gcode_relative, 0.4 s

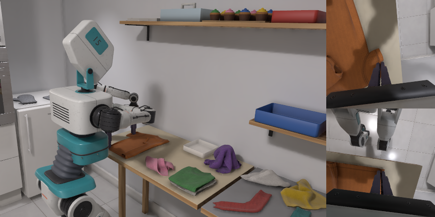R 288 130 794, 0 0 -100, 0 100 0, 4. L 552 202 795, 0 1 -100, 0 100 1, 5. Base. Camera -621 -1211 1514, 69 67 -28, 70 -71 4

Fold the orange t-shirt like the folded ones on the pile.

T1 G91 G1 X-0.4 Y-5.7 Z11.9 A5.2 B0.5 C-0.4 S1.1
T2 G91 G1 X0.2 Y-11.4 Z31.5 A1.1 B-0.7 C-0.4 S6.0
